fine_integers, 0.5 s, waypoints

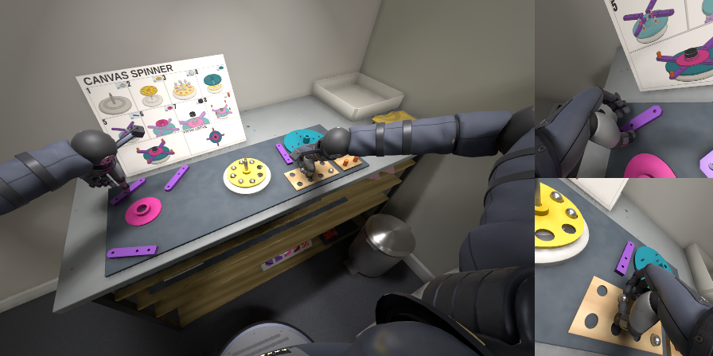R 549 -299 860, 0 -1 -100, 100 0 0, 6, tips 17 31 106, 18 61 108, 6 44 73, -10 40 65, -21 39 59. L 633 265 900, 0 0 -100, -74 -68 0, 32, tips 15 -23 125, 24 -70 126, 6 -70 125, -10 -40 66, -21 -39 59. Base. Camera 126 -25 1356, 64 -22 -74, -32 -95 0
54855,-29882,85989,22171,22168,-66,620,1730,3103,10610,1812,6071,10750,642,4374,7293,-996,4015,6497,-2118,3941,5890,63300,26545,90028,-28745,12653,-7,3203,1475,-2315,12500,2410,-7047,12599,601,-6988,12545,-962,-3989,6612,-2124,-3905,5934,0,0,0

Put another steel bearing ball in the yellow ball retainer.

54966,-29294,88869,22170,22167,-62,0,1734,3426,10477,1912,5571,10550,646,4381,6707,-987,4003,5923,-2008,3945,5460,63289,26546,90039,-28745,12653,-9,3218,1452,-2243,12499,2412,-7041,12600,605,-7044,12550,-964,-3993,6626,-2078,-3941,5886,-13,0,1
